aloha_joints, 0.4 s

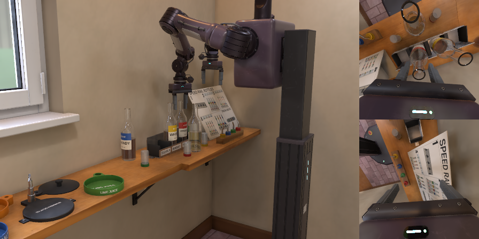R joints 136 55 -134 109 -78 21 56, 455 -310 312, 0 0 -100, 98 -17 0, 110. L joints 110 2 -122 86 -60 22 148, 480 -22 208, -1 1 -100, 45 89 0, 48. Torso joints 800. Base. Camera -502 1476 496, 54 -82 -19, -84 -55 0
[1.918, 0.026, -2.123, 1.506, -1.056, 0.383, 2.587, 0.44, 2.371, 0.967, -2.344, 1.904, -1.355, 0.368, 0.982, 1.00, 0.800, 0.000, 0.000, 0.000]

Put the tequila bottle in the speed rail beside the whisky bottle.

[2.010, 0.073, -2.051, 1.580, -1.126, 0.437, 2.577, 0.44, 2.372, 0.968, -2.343, 1.906, -1.356, 0.369, 0.983, 1.00, 0.800, 0.000, 0.000, 0.000]
